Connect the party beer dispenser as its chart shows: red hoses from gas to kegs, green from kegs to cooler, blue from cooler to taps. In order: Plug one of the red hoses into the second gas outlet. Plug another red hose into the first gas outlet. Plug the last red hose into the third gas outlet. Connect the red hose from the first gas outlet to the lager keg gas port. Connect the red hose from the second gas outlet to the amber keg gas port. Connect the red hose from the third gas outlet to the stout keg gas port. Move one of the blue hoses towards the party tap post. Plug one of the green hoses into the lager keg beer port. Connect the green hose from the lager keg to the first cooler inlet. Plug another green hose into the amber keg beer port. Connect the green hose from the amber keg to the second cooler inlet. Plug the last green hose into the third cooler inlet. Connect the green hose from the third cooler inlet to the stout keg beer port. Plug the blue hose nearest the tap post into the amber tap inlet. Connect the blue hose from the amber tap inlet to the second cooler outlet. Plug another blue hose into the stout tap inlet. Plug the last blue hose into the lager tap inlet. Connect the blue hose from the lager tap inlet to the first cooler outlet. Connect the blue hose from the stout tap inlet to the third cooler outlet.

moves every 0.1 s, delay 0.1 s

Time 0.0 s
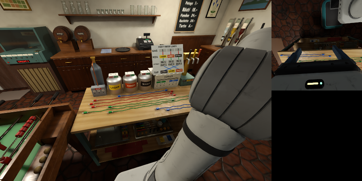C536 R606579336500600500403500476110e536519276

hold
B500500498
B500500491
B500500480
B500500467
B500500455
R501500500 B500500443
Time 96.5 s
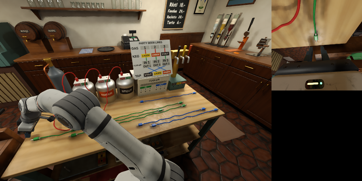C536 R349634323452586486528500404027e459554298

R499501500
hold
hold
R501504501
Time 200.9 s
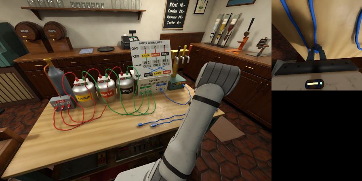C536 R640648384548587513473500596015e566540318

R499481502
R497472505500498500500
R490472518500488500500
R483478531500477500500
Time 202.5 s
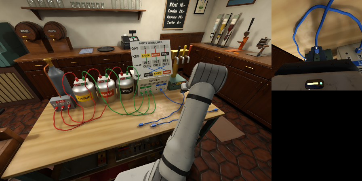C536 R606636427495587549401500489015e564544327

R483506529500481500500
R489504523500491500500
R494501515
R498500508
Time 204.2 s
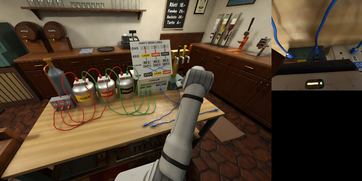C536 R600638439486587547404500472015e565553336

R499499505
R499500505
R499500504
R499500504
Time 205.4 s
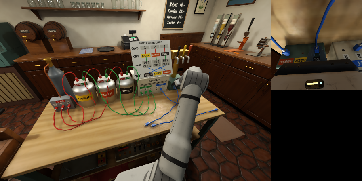C536 R598638446486588546404500472015e565557341

R497500509
R497500510
R497500509
R496500512
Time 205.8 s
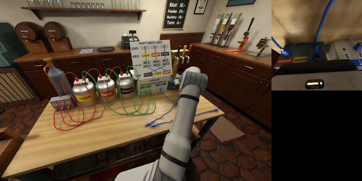C536 R598638447486588546404500472015e565559342

R500500501501500500500
hold
hold
hold
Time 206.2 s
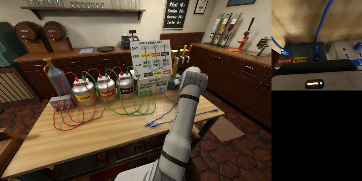C536 R598638447486588546404500472015e565558341

hold
hold
R500500501501500500500
hold
R500500500
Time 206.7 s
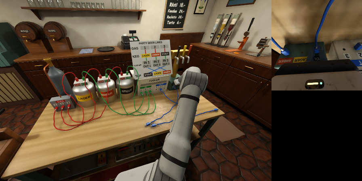C536 R598638447486587547404500472015e565558341

hold
hold
R500500500500500500514
R500500500500500500512
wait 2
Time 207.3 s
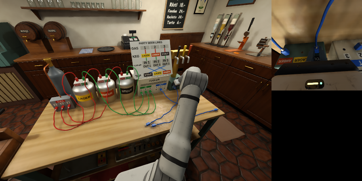C536 R598638447486587547404500472016e565558341

hold
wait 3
R500496498
R502491495
R508482486500501500500
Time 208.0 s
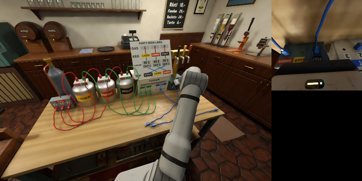C536 R598637446486587547404500472027e565557340

R515476477500504500500
R527480468501514500500
R538491463500524500500
R541498463500529500500
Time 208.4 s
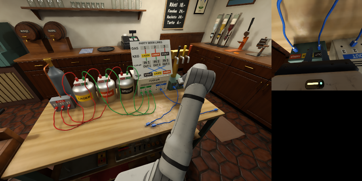C536 R607629435493587549401500486027e565547330

R540499465500530500500
R540499465500530500500
R540499464500531500500
R539500464500531499500
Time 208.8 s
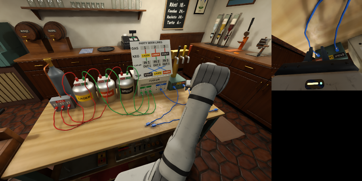C536 R624629420514587547405500530027e566541322

R538499464500531499500
R538500464500530500500
R539499463500530500500
R538500463500531500500
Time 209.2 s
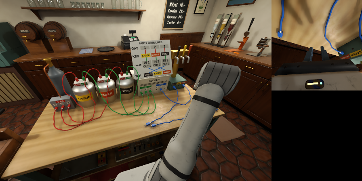C536 R640629404534587537427500568027e567539317

R538500463499531500500
R539500461499530500500
R538502462500527499500
R528509471500518499500
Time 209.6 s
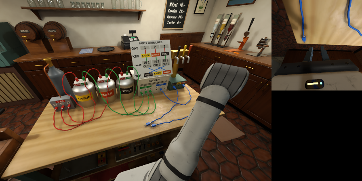C536 R656629388546587519463500593027e572540315

R517516482499509500500
R508516492499503500500
R503509498
R500503500
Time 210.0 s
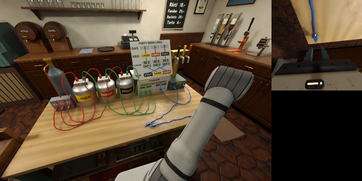C536 R663634381549587512475500597027e575543316

hold
hold
hold
R500504500
R500509500
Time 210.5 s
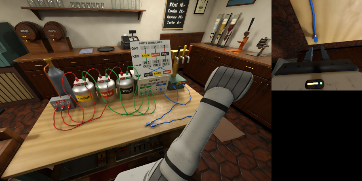C536 R663635381549586512475500597027e575543316

R500516499
R500521499500499500500
R500521499
R500518500
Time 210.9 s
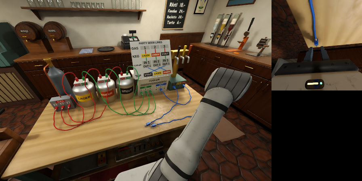C536 R663642381548587513474500597027e577545318

R500514500
R500511500
R500507500
R500504500
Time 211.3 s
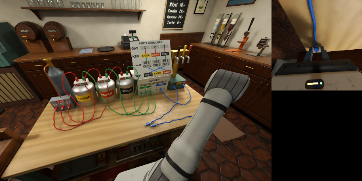C536 R663648381549587513474500597027e579547319

R500502500
hold
R500501500500500500473
hold
hold
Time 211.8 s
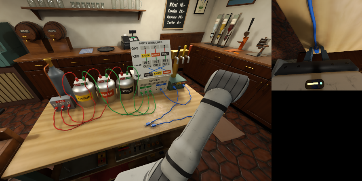C536 R663648381549586513474500597027e579547319

hold
hold
hold
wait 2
R500497500
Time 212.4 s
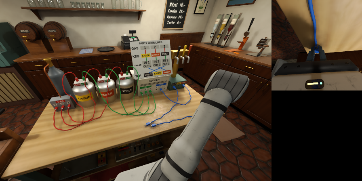C536 R663648381549586513474500597015e579547319

R499491501
R497476503500499500500
R493462509500496500500
R484458521500487500500
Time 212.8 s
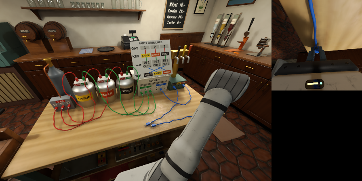C536 R662642382548586513473500596015e575544317

R475463532500477500500
R470470537500471500500
R469474537500470500500
R469478537500470501500
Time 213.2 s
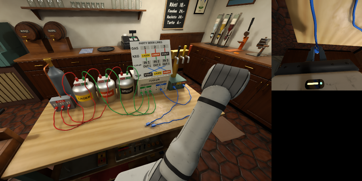C536 R652627395541586528443501582015e569539316

R468480538500469501500
R467484539501469500500
R466489539501469500500
R465497539500469500500
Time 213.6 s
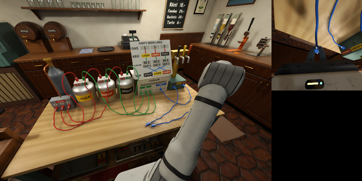C536 R638619412525587544413500549015e567540318

R466504539500469500500
R467516536500469500500
R470526532500469501500
R475537527500471501500
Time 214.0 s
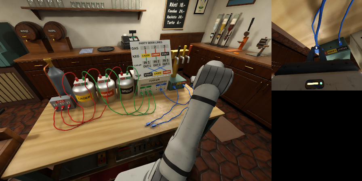C536 R623623428503587550400500505015e570548328

R479541523501474500500
R484531523501482500500
R489517524500491500500
R494507518
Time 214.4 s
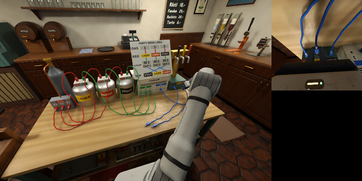C536 R615636438486586548404500473015e573559337

R497503509
R499499503
hold
R500500501
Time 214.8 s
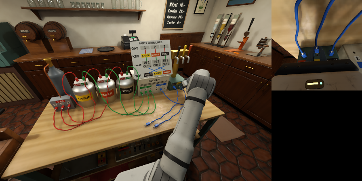C536 R614638442486587548404500472015e573561339

R500500500
hold
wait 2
R500500501
R499500503
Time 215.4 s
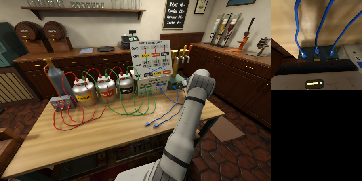C536 R614638442486587548404500473015e573561339

R498500504
R498500504
R499500504
R499500505500499500500
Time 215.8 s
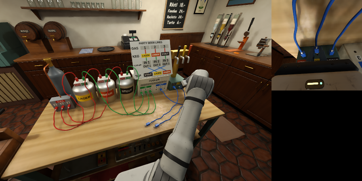C536 R613638444486587548404500473015e573563340

R499499505
R499499504
R498500504
R498500505
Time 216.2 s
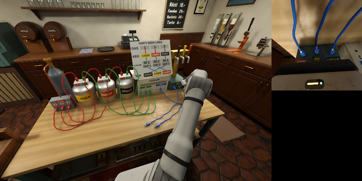C536 R613638446486587548404500472015e573564342

R499500505
R499500505
R498499505
R497500507
